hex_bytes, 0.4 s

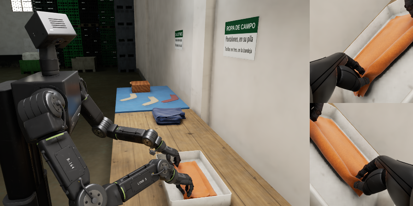R 122 637 808, 17 98 6, 92 -18 35, 3, tips 15 32 104, 19 48 106, 2 48 106, -11 41 103, -23 41 92. L 95 637 1011, 18 98 -1, -98 18 4, 1, tips 17 -34 104, 18 -49 106, 2 -45 105, -11 -40 102, -23 -41 92. Base. Camera 1470, 0 28 96, 100 1 0

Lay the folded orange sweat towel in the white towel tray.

8037F5801800800800FFF7FC7EB80F80080080080080E8058008008007F980D8007FC80B7FE7F37FE802FFF7FD81580E8017F08098007F48098007F38077FF7F3806800800800
